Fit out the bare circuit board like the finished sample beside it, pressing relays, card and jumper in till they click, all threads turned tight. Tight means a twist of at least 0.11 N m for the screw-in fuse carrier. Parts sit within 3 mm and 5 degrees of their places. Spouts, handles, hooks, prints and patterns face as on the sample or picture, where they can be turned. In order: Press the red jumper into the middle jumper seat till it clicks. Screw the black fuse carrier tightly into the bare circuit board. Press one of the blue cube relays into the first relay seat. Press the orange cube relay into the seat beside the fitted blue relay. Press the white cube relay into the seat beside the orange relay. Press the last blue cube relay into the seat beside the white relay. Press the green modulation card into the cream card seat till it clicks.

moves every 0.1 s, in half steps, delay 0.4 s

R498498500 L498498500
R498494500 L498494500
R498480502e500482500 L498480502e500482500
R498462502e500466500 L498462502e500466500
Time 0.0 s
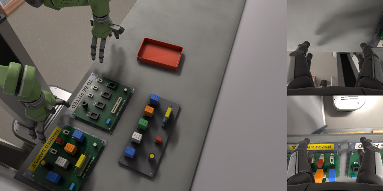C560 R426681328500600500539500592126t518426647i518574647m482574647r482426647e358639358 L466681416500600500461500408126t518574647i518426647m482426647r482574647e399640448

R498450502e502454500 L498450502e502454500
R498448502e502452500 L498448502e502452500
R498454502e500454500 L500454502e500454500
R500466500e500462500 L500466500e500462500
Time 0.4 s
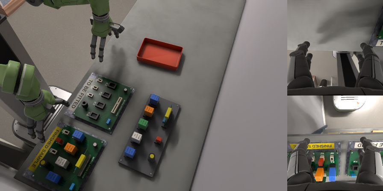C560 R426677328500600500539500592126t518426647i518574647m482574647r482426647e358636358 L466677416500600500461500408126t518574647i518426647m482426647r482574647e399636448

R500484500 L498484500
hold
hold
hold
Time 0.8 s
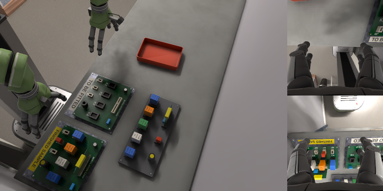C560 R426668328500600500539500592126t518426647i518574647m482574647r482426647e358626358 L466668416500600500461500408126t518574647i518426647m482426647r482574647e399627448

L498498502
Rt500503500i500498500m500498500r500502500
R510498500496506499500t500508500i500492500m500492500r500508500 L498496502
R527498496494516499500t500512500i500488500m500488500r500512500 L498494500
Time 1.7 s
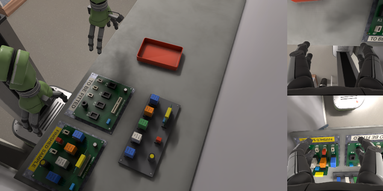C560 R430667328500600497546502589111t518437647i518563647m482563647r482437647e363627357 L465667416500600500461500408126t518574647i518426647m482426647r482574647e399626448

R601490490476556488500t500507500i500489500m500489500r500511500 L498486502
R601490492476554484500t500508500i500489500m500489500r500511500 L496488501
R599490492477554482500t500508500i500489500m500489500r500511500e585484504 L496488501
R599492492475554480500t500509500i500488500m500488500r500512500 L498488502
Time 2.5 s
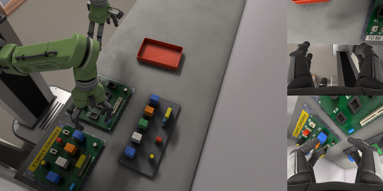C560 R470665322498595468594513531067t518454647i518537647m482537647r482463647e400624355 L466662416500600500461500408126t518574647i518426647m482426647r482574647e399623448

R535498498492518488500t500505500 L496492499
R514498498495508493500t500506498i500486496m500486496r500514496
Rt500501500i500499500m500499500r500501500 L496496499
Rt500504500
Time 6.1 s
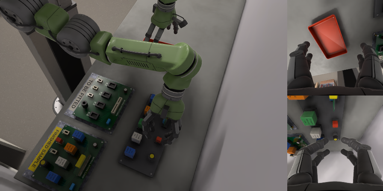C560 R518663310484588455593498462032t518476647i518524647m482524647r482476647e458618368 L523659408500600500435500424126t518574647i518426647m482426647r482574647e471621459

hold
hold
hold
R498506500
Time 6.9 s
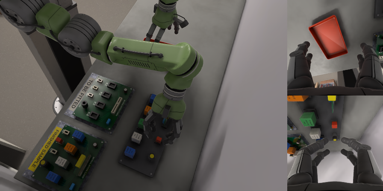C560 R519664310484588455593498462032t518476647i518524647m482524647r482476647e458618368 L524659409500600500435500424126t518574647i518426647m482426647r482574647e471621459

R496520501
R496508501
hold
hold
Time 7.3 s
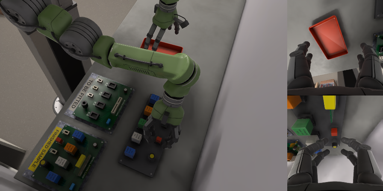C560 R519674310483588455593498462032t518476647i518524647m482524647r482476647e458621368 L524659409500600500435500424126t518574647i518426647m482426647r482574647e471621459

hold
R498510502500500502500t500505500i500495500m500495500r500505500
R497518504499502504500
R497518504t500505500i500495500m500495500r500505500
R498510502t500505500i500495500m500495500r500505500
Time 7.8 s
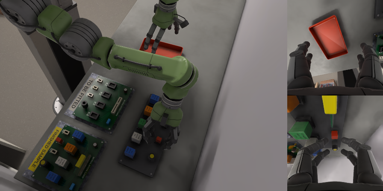C560 R519675310484588455593498462032t518476647i518524647m482524647r482476647e458622368 L524659409500600500435500424126t518574647i518426647m482426647r482574647e471621459

R498506500t500505500i500495500m500495500r500505500
Rt500505500i500495500m500495500r500505500
Rt500503500i500494500m500494500r500506500
Rt500500499i500499500m500494500r500506500
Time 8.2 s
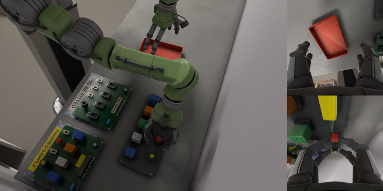C560 R519679310481587455592500461020t518482647i518518647m482518647r482482647e459621368 L524660409500600500435500424126t518574647i518426647m482426647r482574647e471621459

Rt500500499i500500499m500494500r500506500
Rm500494500r500506500
Rm500494500r500506500
Rt500511496i500481493m500484492r500516492
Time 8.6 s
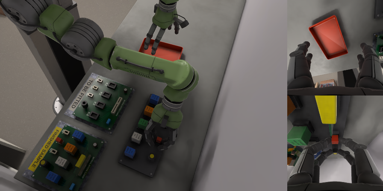C560 R519679310482587455592499462015t518485647i518516648m482512647r482488647e459621368 L524659409500600500435500424126t518574647i518426647m482426647r482574647e471621459

Rt500523489i500465481m500469479r500531479
R496494501t500531481i500455469m500460466r500540466
R496484501t500532481i500458471m500461468r500539468
R495468503t500532481i500457470m500461468r500539468
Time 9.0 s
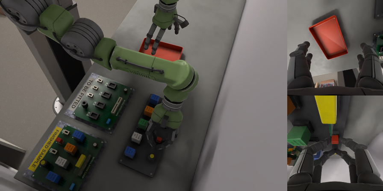C560 R519679310482587455592499462015t518485646i518516647m482507647r482493647e459621368 L524660409500600500435500424126t518574647i518426647m482426647r482574647e471621459

R486448514
R469436525
R448434542
R430440557
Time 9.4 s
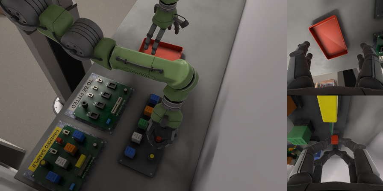C560 R519677310482587454592499462011t518486646i518513646m482505645r482496645e458621368 L524659409500600500435500424126t518574647i518426647m482426647r482574647e471621459

R417454569
R413466573502502502500
R411478574
R413486575
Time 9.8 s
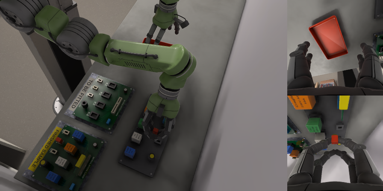C560 R512665316483587454592499462010t518486646i518513646m482504645r482496645e450625373 L524660409500600500435500424126t518574647i518426647m482426647r482574647e471621459

R413496575502502502500
R411502574
R410510576504502503500
R410516576
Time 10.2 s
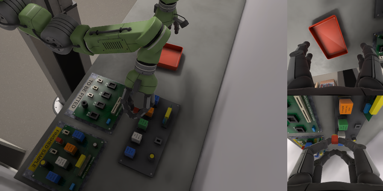C560 R494658331483588455592498462010t518486646i518513646m482504645r482496645e433629382 L524659409500600500435500424126t518574647i518426647m482426647r482574647e471621459

R413526575
R415536569
R430548557e417500512
R446556546e436508506
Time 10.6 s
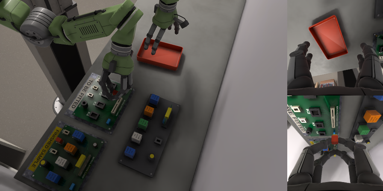C560 R477659347483588456592499462010t518486646i518513646m482504645r482496645e414630390 L524659409500600500435500424126t518574647i518426647m482426647r482574647e471621459

R467550529
R484538513
R493522505502500500500
R498512502
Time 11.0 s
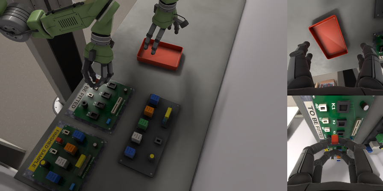C560 R461666360483588456592499461010t518486646i518513646m482504645r482496645e396631393 L524659409500600500435500424126t518574647i518426647m482426647r482574647e471621459

R498504502
hold
hold
hold
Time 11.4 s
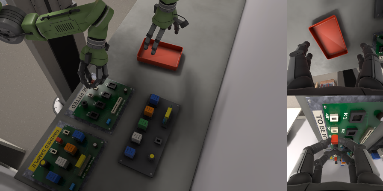C560 R458674363482588457592500461010t518486646i518513646m482504645r482496645e394634393 L524659409500600500435500424126t518574647i518426647m482426647r482574647e471621459

R500506502502500500500
R500514502
R498516502e498502500
R498512502e496498499
R498512502e496502499
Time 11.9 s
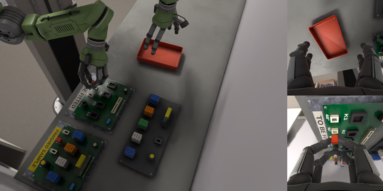C560 R458674363482588457592500461010t518486646i518513646m482504645r482496645e394635393 L524659409500600500435500424126t518574647i518426647m482426647r482574647e471621459

R496516499e498508500
R496518499
R494518499
R494522499
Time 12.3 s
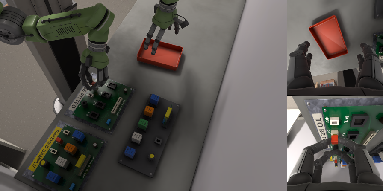C560 R458677363482589458592501461010t518486646i518513646m482505645r482496645e394635393 L524659409500600500435500424126t518574647i518426647m482426647r482574647e471621459

R494524499
hold
R494520497
R496512499
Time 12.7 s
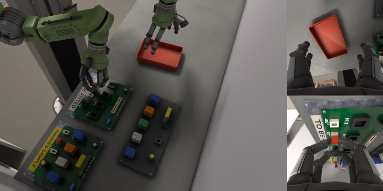C560 R458679363483589457592499461010t518487645i518513646m482505645r482496645e393636393 L523659409500600500435500424126t518574647i518426647m482426647r482574647e471621459

R496504499
R498498500
R498496502
R498496502
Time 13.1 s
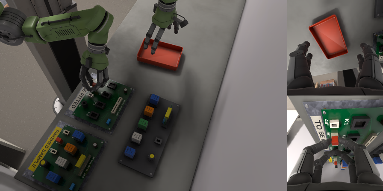C560 R458679363483589458592499461010t517487645i518513646m482504645r482496645e393636393 L523659409500600500435500424126t518574647i518426647m482426647r482574647e471621459

hold
hold
hold
hold
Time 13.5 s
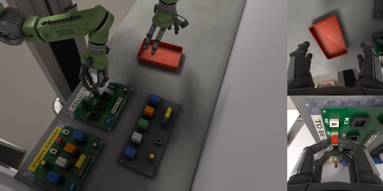C560 R458678363482589458592500461010t518487645i518513646m482504645r482496645e394635393 L524660408500600500435500424126t518574647i518426647m482426647r482574647e471621459

hold
R498502502
R496508501
R496516499
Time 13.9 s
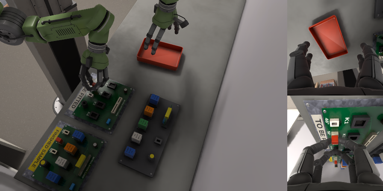C560 R458678363482589458592500461010t518487645i518513646m482505645r482496645e394635393 L524659409500600500435500424126t518574647i518426647m482426647r482574647e471621459

R494522499
R494526499
R494528497
hold
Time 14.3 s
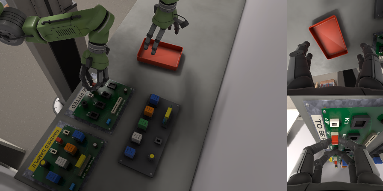C560 R458678363482589457592500462010t518487645i518513646m482505645r482496645e393636393 L524659409500600500435500424126t518574647i518426647m482426647r482574647e471621459

hold
hold
R496512499
R498502500
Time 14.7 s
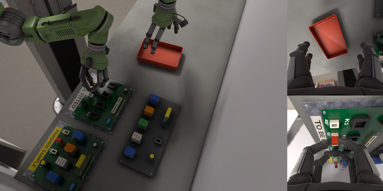C560 R458679363483589458592499461010t517487645i518513645m482505645r482496645e393637393 L523659409500600500435500424126t518574647i518426647m482426647r482574647e471621459

R498496502
R498494502
R498494502
hold
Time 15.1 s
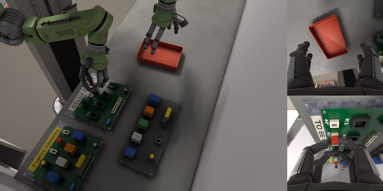C560 R458679363483589458592500461010t518487645i518513646m482504645r482496645e393636393 L524659409500600500435500424126t518574647i518426647m482426647r482574647e471621459

hold
R498498502t500517492i500475488m500478487r500522487
R498500502t500499500i500499500m500499500r500501500
Ri500501500m500501500r500499500
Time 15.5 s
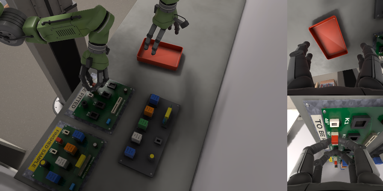C560 R458678363482589458592501461010t518487645i518513646m482505645r482496645e394636393 L524659409500600500435500424126t518574647i518426647m482426647r482574647e471621459

R498498502t500499500i500501500m500501500r500499500
R498486502t500499499i500501499m500501499r500499499
R500472498502498500500t500498499i500501499m500502499r500498499
R511458486505488505500t500491500i500508500m500512500r500488500
R525448470511474510500t500488501i500511500m500517501r500482501
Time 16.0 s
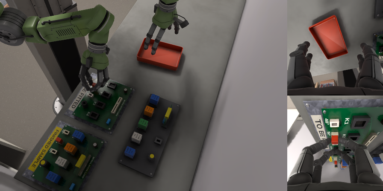C560 R458678363482589458592500461016t518484646i518516647m482507646r482493646e394636393 L524659409500600500435500424126t518574647i518426647m482426647r482574647e471621459

R545450451517452517500t500492501i500508500m500515501
R560460435523436522500t500498500i500504500
R569472424525426522500t500501500m500504500
R572480423527422523500m500502500
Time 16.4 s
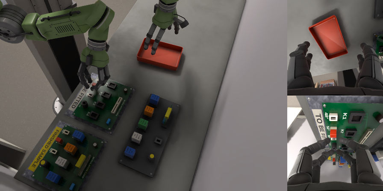C560 R461670360483590460595505470030t518476646i518522646m482516646r482483646e397631393 L524659409500600500435500424126t518574647i518426647m482426647r482574647e471621459

R574488423525416520500
R574492423526414516500
R573496425524412514500
R573498427524412512500
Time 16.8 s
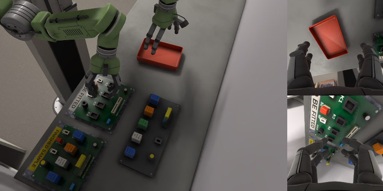C560 R474664345485594469595522521036t518474646i518526646m482525647r482475647e413625388 L524659409500600500435500424126t518574647i518426647m482426647r482574647e471621459

R573502429523410510500
R571506429521410508500
R568510430519408505500
R566512430520408501500
